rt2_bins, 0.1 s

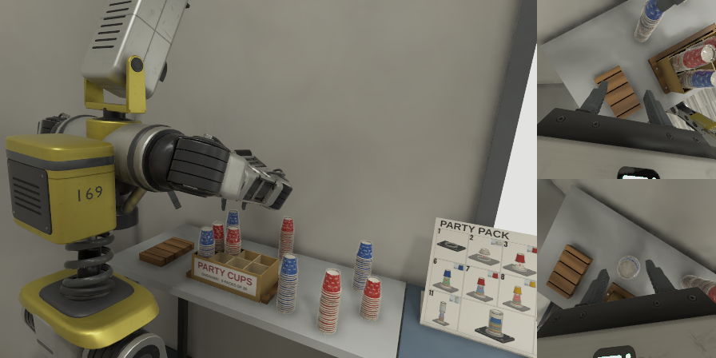R 561 82 182, 25 31 -92, 77 -63 -1, 65. L 417 227 198, 34 -23 -91, -57 -82 0, 63. Base. Camera -374 -617 555, 84 50 -22, 52 -85 7

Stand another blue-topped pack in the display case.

0 128 128 116 128 127 127 110 128 128 128 128 128 128 109 128 128 128
